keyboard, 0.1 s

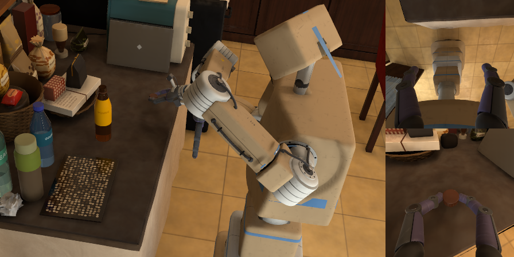R -45 1239 1761, -76 50 43, 49 0 87, 26, tips 0 -20 146, 0 23 147. L 111 1017 1242, 0 100 0, 13 0 99, 126, tips 0 75 146, 0 -74 147. Camera 1292, 6 62 78, 100 -9 0

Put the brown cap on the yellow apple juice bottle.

R> a5 r20 s13 q1 x15
